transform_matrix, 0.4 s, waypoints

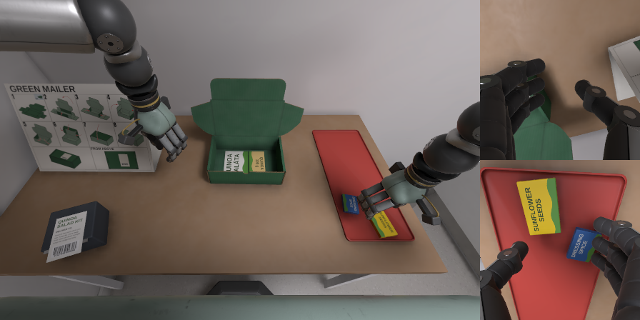R 369 -401 883, 1 0 -100, -12 99 0, 73, tips 0 -46 145, 23 45 147, 0 44 146, -23 45 147. L 488 199 995, 1 1 -100, 45 89 1, 34, tips 0 27 145, 23 -25 146, 0 -25 147, -23 -25 147. Base. Head 0 52. Camera 129 -2 1406, 61 0 -79, 0 -100 0
right matrix: -0.992 -0.124 0.005 0.369 -0.124 0.992 -0.002 -0.401 -0.005 -0.003 -1.000 0.883; gripper: 0.073; thumb: 0.000 -0.046 0.145; index: 0.023 0.045 0.147; middle: 0.000 0.044 0.146; ring: -0.023 0.045 0.147
left matrix: -0.892 0.452 0.007 0.488 0.452 0.892 0.007 0.199 -0.004 0.009 -1.000 0.995; gripper: 0.034; thumb: 0.000 0.027 0.145; index: 0.023 -0.025 0.146; middle: 0.000 -0.025 0.147; ring: -0.023 -0.025 0.147
base: 0.000 0.000 0.000
head: -0.003 0.909

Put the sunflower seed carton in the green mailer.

right matrix: -0.990 -0.141 -0.002 0.348 -0.141 0.990 -0.011 -0.423 0.003 -0.010 -1.000 0.877; gripper: 0.074; thumb: 0.000 -0.047 0.145; middle: 0.000 0.045 0.146
left matrix: -0.892 0.452 0.008 0.489 0.452 0.892 0.007 0.199 -0.004 0.009 -1.000 0.995; ring: -0.023 -0.024 0.146
